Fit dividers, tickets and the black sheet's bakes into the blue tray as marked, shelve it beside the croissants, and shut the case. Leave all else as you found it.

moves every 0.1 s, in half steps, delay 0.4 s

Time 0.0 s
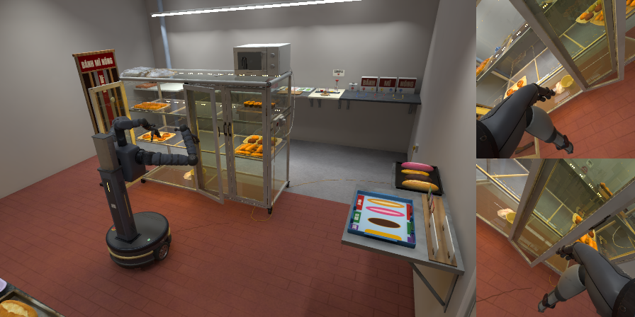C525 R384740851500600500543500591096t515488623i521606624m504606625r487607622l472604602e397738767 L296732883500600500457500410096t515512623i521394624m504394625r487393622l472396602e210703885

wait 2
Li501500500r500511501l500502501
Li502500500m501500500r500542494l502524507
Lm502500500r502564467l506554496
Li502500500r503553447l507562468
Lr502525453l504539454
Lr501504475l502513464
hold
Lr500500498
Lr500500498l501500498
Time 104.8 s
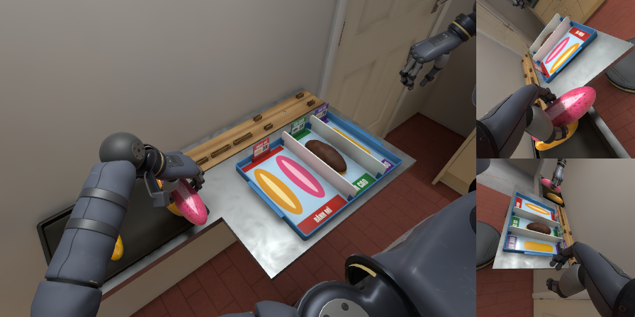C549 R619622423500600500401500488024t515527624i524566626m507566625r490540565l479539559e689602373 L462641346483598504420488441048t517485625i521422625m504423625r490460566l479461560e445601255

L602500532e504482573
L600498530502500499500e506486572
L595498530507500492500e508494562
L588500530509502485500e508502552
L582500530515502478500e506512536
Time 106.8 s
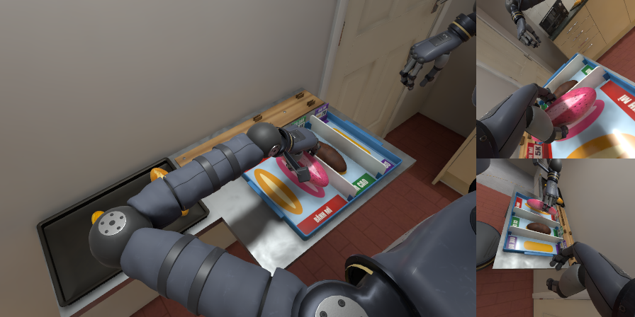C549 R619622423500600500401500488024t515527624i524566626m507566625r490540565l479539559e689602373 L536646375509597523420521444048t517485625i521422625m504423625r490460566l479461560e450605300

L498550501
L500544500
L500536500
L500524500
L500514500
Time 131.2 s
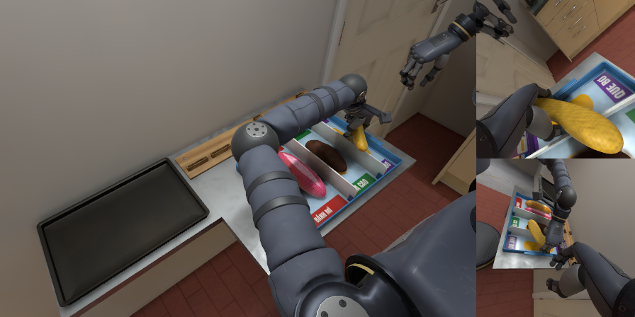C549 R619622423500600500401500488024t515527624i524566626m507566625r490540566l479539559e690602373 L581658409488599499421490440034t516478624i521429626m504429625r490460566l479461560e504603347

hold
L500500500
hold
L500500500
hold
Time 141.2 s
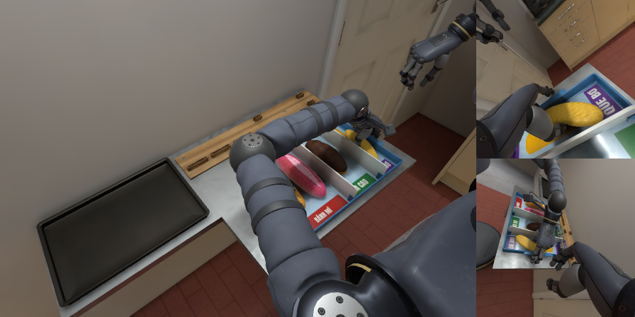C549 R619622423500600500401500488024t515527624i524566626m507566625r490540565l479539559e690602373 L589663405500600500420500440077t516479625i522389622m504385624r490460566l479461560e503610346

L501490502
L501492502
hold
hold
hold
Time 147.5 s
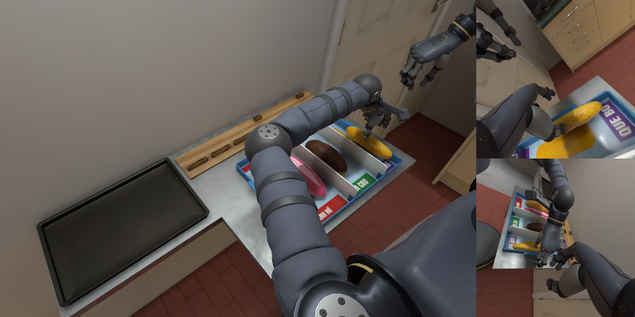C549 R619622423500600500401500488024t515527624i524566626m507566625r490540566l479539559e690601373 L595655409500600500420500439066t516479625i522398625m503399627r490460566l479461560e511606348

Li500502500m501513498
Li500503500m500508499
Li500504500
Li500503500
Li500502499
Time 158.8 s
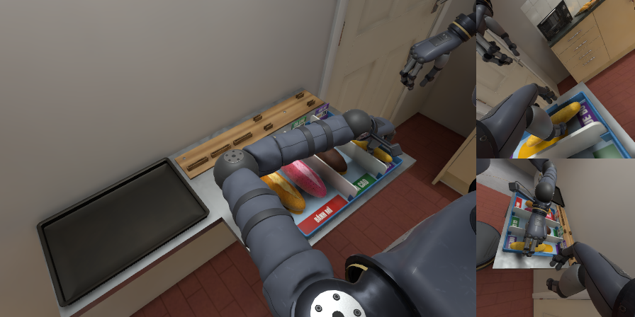C549 R619622423500600500401500488024t515527624i524566626m507566625r490540566l479539559e690602373 L596659396519597514423524441054t516478624i521409626m504409625r490460566l479461560e494617342

hold
hold
Lt501496500i500513500m500511500
hold
Lm500511500
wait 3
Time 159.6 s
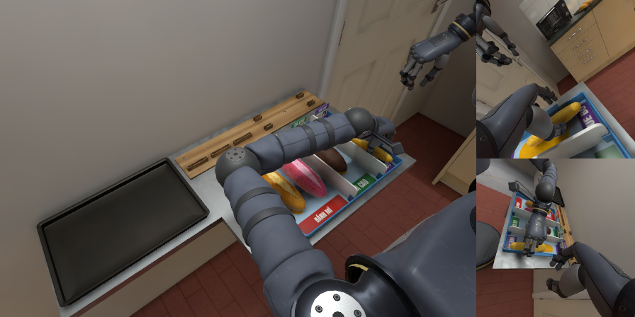C549 R619622423500600500401500488024t515527624i524566626m507566625r490540565l479539559e690602373 L596658396518597514422522441047t516477624i521415626m504415625r490460566l479461560e495617343

hold
hold
hold
Lt501494500
hold
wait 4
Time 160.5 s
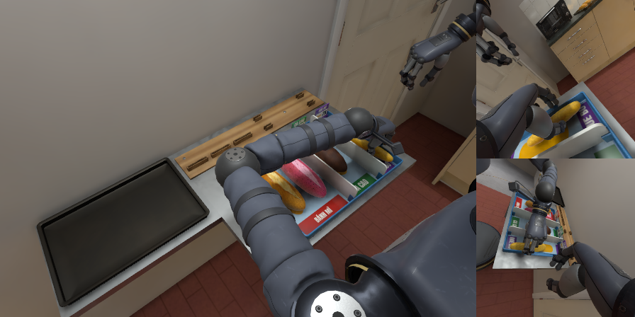C549 R619622423500600500401500488024t515527624i524566626m507566625r490540566l479539559e690602373 L596658396518597514422522441037t517475625i521422626m504422625r490460566l479461560e495617343

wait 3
Li501508501m500508501
Lm500507502
Li500508501m500507502
Li499510499m500508501
Lm499509500
Li500506499m499510499
Lm500511498
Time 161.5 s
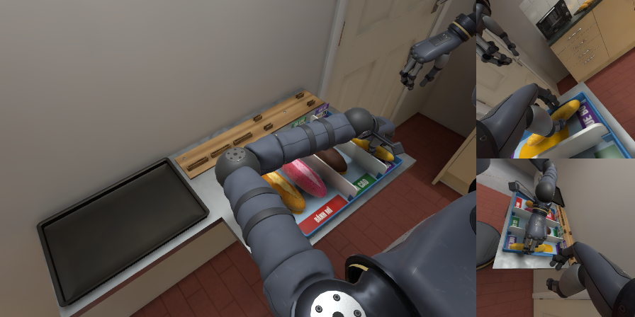C549 R619622423500600500401500488024t515527624i524566626m507566625r490540566l479539559e690602373 L596658396518597514422522441028t517471625i522427626m504427626r490460566l479461560e495617343

Lm501512497
L500502500
hold
Lm500503498
hold
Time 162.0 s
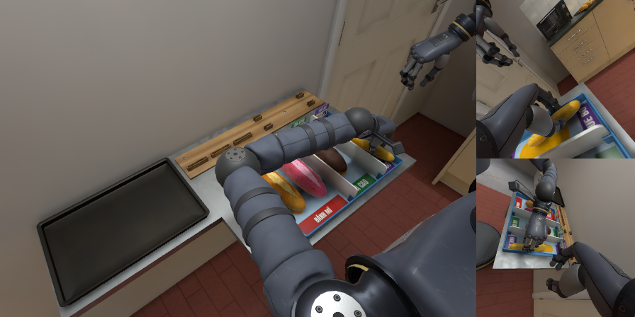C549 R619622423500600500401500488024t515527624i524566626m507566625r490540566l479539559e690602373 L596658396518597514422523441018t517471625i521437626m503438627r490460566l479461560e495617343

hold
L500500500497502502500
L500500500495502507500
L498500501495502509500
L497500500493504511500
L497500500491504512500
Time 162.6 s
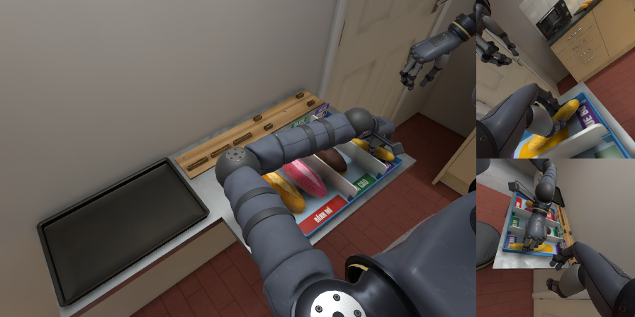C549 R619622423500600500401500488024t515527624i524566626m507566625r490540566l479539559e690602373 L596658396517598513422522441016t518472625i521438626m504444625r490460566l479461560e495617343

L497498500491504512500
L497498500491504512500
L497500500491506512500
L497500500493506511500
L494500499493504511500
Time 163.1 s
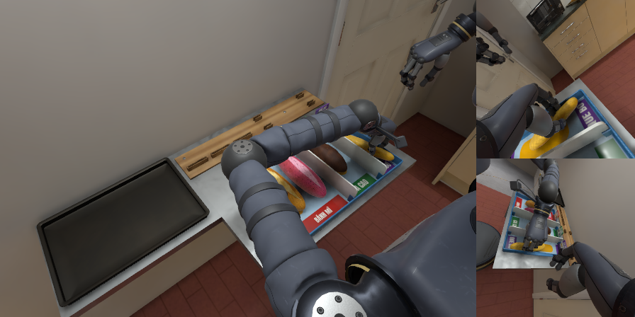C549 R619622423500600500401500488024t515527624i524566626m507566625r490540565l479539559e690602373 L595659396509599506419511443016t518472625i521438626m504444624r490460566l479461560e498613345

L494500499491504512500
L494500499491506512500e517482505
L494500499494506512500
L494502499494504512500
L497502500495502509500
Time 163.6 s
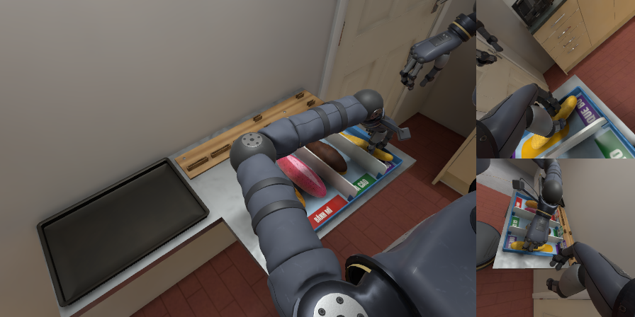C549 R619622423500600500401500488024t515527624i524566626m507566625r490540566l479539559e690602373 L594658396498600499416498446015t518471625i521438626m504444624r490460566l479461560e503610346

L497500500497502505500
hold
hold
hold
hold
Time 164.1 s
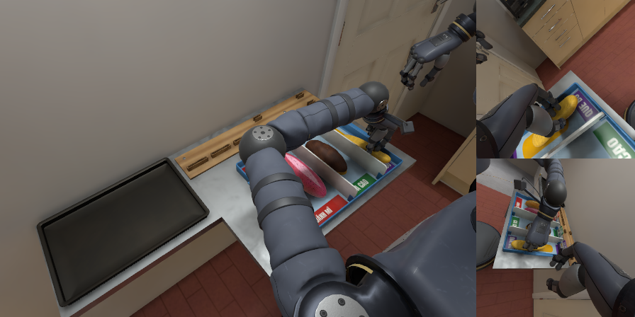C549 R619622423500600500401500488024t515527624i524566626m507566625r490540566l479539559e690602373 L593658395489599493414487450014t518470625i521438626m504445624r490460566l479461560e508606348

hold
L500496500t497506500i503492500m503483502
L498490501500498497500t497513500i504483499m504475501
L497482500502498496500i504482499m505471500
L496480501503496495500i501491499m503485499
L494476505505492493500i499500500m500499500
L489476509505490491500m498506501
L486476511505490491500m498506501
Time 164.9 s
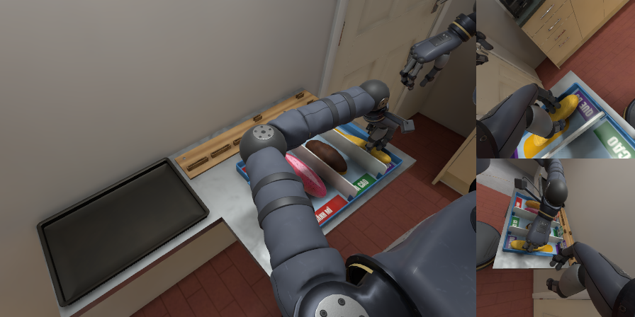C549 R619622423500600500401500488024t515527624i524566626m507566625r490540566l479539559e690602373 L592657396489599493414487450028t516475625i523430626m506432625r490460566l479461560e508606348

L486478511505490491500
L489482509505492493500
L494488505503494495500
hold
hold
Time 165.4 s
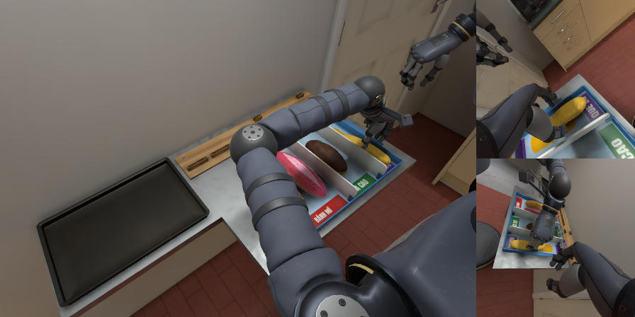C549 R619622423500600500401500488024t515527624i524566626m507566625r490540566l479539559e690602373 L590651397496600497417495444045t515483625i524423625m507422625r490460566l479461560e503604346

hold
hold
hold
hold
hold
Rt499488501i499503500m498504500r499500503
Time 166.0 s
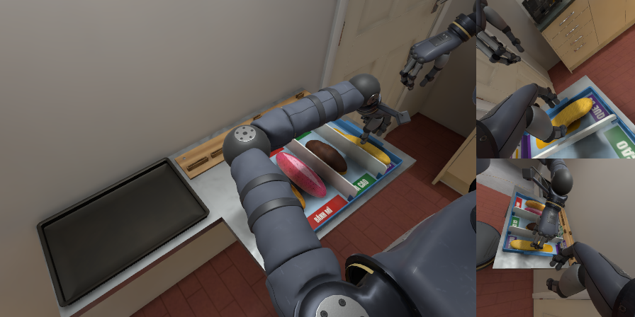C549 R619622423500600500401500488024t515527624i524566626m507566625r490540566l479539559e690602373 L589649399500600500420500440044t515483625i524423625m506423625r490460566l479461560e500604346

Rt498487501i499506501m498505501
Rt498487501i499506501m498505501r499500503
Rt498488500i499506501m499505501r499500503
Rt498488499i498505500m500505500r499501504
Rt498489499i498505500m500505500
Rt499492499i498504500m500505500r499501504
Ri499505500m500505501r500501504
Ri500504500m500505501
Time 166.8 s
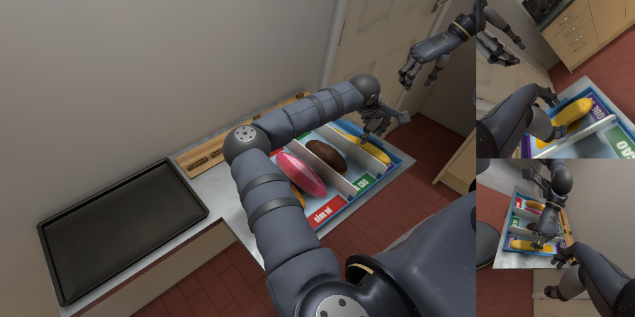C549 R619622423500600500401500488047t512511625i523574627m504573626r489539570l479539559e690602373 L589649399500600500420500440044t515483625i524423625m506423625r490460566l479461560e500604346

Ri500504500m500505500r500501504
Ri500504500r500501504
Ri500504499m500504499r500501504
Rm500504499r500502504
Ri500503499m500505500r500502504
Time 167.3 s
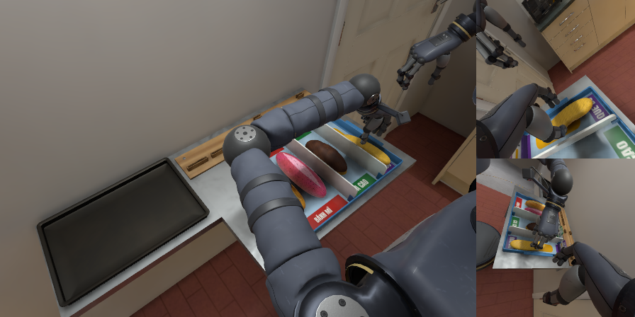C549 R619622423500600500401500488064t511501624i521581627m504581627r489541575l479539559e690602373 L589649399500600500420500440044t515483625i524423625m506423625r490460566l479461560e500604346

Ri500505500m500505500r500502504
R497500500i500506500m500505500r500502504
Rr500502504
Rr500502504
Rr500502504
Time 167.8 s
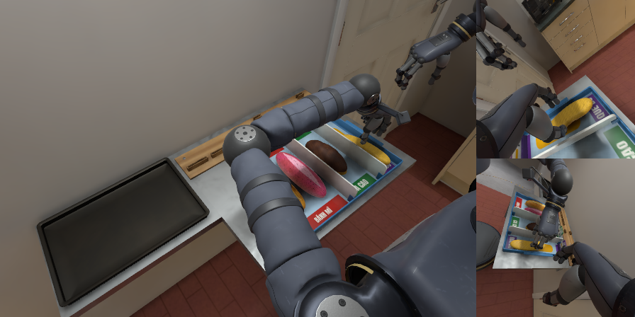C549 R619622423500600500401500488070t511501624i521585626m504586626r488543581l479539559e690602373 L589649399500600500420500440044t515483625i524423625m506423625r490460566l479461560e500604346

Rr500503504
R499502496500494500500r500503503 L499488498
R497506492497486500500r500503503 L496466495
R494510489496478498500r500503503 L491444489e491454495
R492514486495470497500r500503503 L485432484e483430488
